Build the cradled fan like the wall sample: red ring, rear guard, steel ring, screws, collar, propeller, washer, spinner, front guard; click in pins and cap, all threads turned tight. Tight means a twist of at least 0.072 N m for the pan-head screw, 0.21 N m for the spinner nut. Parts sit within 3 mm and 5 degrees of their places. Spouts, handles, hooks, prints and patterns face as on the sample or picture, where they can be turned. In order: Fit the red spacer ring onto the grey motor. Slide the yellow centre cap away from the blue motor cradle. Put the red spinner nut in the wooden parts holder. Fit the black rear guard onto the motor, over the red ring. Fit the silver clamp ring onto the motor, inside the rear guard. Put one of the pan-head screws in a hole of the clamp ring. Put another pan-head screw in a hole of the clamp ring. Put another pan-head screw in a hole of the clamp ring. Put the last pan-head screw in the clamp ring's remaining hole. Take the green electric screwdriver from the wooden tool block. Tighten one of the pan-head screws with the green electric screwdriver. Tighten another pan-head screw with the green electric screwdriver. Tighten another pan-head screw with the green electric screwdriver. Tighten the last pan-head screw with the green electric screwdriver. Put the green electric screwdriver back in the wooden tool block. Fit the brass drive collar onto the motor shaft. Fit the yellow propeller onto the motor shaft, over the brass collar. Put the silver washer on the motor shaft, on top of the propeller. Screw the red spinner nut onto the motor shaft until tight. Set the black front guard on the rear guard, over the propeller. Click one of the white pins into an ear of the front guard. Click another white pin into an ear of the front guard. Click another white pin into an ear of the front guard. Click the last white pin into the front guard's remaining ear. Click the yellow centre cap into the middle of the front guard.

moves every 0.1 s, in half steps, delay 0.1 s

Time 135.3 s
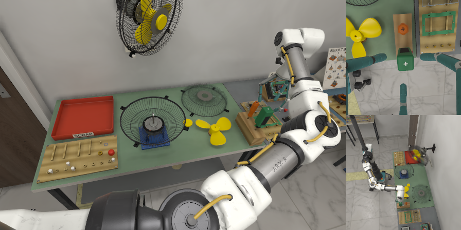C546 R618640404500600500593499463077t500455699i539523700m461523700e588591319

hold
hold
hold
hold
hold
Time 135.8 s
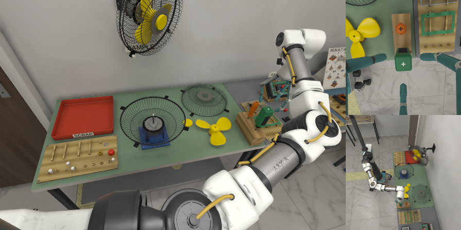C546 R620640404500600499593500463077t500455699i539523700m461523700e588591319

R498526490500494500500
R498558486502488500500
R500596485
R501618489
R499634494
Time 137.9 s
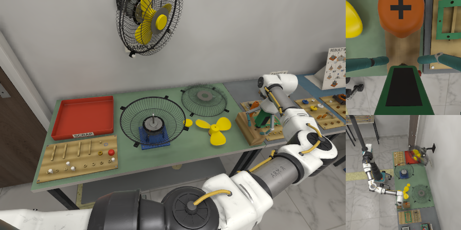C546 R620684403500600500595500468060t500463687i532518687m468518688e592604313

Rt500504487i497498487m503498487
Rt500504488i497498488m503498487
Rt500505492i497498492m503498491
Rt500505497i496498497m504498496
Rt500504499m504498499
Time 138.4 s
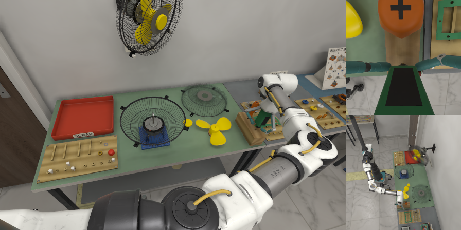C546 R620684403500600500595500468045t500471668i525514668m474514668e592604313

Rt500505500i495498500m505498500
Rt500505500i495497500m505498500
Rt500499500i495497500m504497500
Rt500498500i500500499m504497500
Rt500502499i499499499m501499499
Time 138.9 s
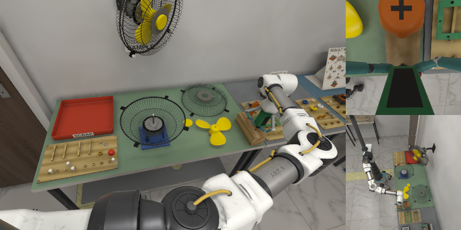C546 R620684403500600500595500468034t500475668i519511668m481511668e592604313

Rt500512495i489494494m510495495
Rt500518490i481489489m517491489
R498492499t500521488i476486484m523487485
R497478497t500519489i478487486
R497460497t500518490m521487487
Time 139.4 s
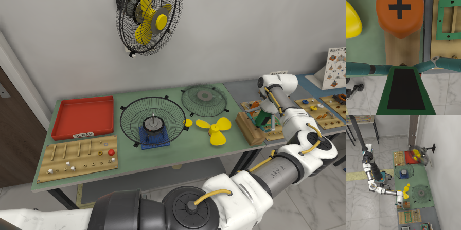C546 R620684403500600500595500468026t500480666i517510666m484510666e592604313

R497436497
R495414497
R491390498t500520487i476487483m524486484
R481376497500498500500t500523485i473485481m527484481
R450386496500490500500t500525483i470483478m529483479
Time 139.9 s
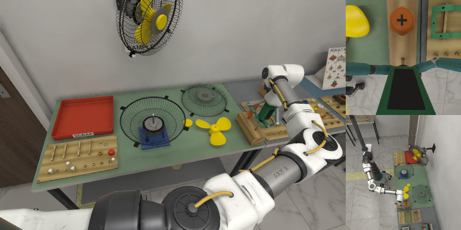C546 R620671403500600500595500468026t500480665i517510666m484510666e592601313

R414408495500482500500
R383434495500474500500t500525484e506484490
R367452497500472500500i471484479
R358462495498470500500
R356466495498470500500
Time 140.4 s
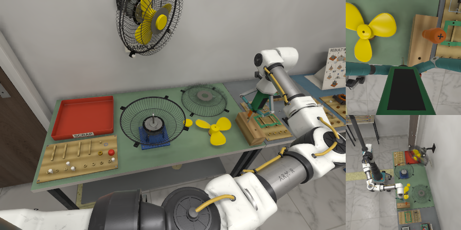C546 R601656403501600501598500481026t500480665i516510666m483510665e594597310

R356470495498470500500
R356470495500470500500
R356468495500470502500
R356468495499470502500e483494529
R356470495499472502500e478492536
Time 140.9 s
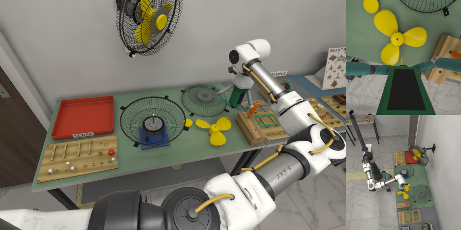C546 R573650402501600501600499502026t500480665i516510666m483510665e592597313

R356472495498472500500i470484478m530483479e473494542
R354474496500470500500e469494549
R354476496500470500500e466494552
R355480498500470502500
R354482496500470502500
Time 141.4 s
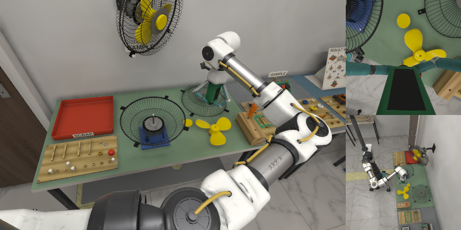C546 R545646402501600500598499522026t500480665i516510666m483510665e587595322

R356486495500470502500
R354490496500470500500
R354494496498470500500
R354496496498470500500
R356496495500470502500i470485478e435498560
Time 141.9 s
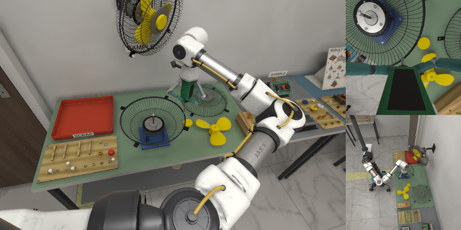C546 R517645402500600500591500541026t500480665i516510666m483510665e577595334

R360502494502472501500e437498553
R383522495502476501500
R410544496500482500500
R448556497
R474556496
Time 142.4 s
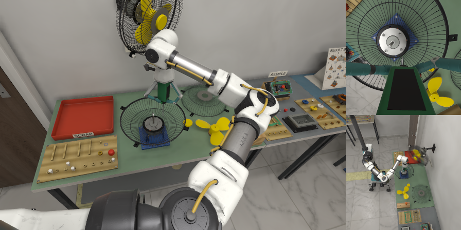C546 R493649402500600500583500556026t500480665i516510666m483510665e564596345

R491538496500498502500
hold
hold
hold
hold
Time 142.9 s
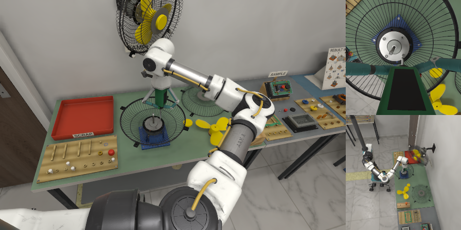C546 R491656402500600500582500557026t500480665i516510666m483510665e563599346

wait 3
Rt500524485i469486477m531483478
hold
hold
R499496502
R497498505
R497498505500500498500
R496498501
hold
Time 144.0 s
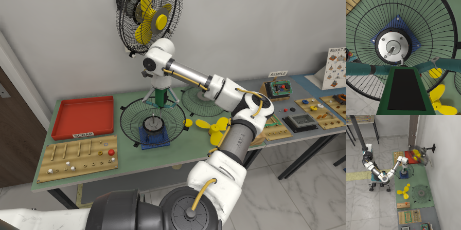C546 R492656403500600500582500557026t500480665i516510666m483510665e563600346

hold
hold
R498498499502506500500
R498504499502518500500
R498510499502522500500
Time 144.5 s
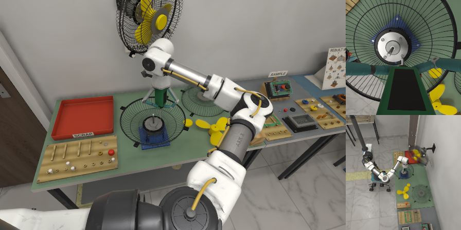C546 R491656403500600500583500556026t500480665i516510666m483510665e562600346

R497514497500518500500
R497514497500512500500
R497516497
R498516499500504500500
Rt500523486i470486478m531484479
